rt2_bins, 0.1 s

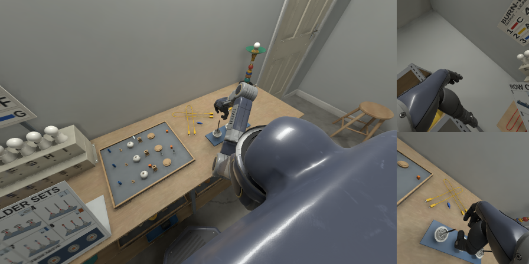R 420 -531 194, 0 0 -100, 97 -25 0, 15, tips 17 26 107, 17 68 108, 7 44 74, -10 40 66, -21 39 60. L 398 458 392, 34 71 -62, -45 -46 -77, 96, tips 15 12 123, 21 -106 124, 4 -106 125, -13 -107 122, -28 -104 102. Base. Head -43 49. Camera 89 -54 717, 47 -45 -76, -69 -73 0

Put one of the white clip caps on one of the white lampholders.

0 128 128 128 128 128 128 216 128 128 128 128 128 128 128 128 128 128 128 128 128 128 128 128 128 128 128 128 128 0 128 128 128 128 128 128 128 128 128 128 128 128 128 128 128 128 128 128 128 128
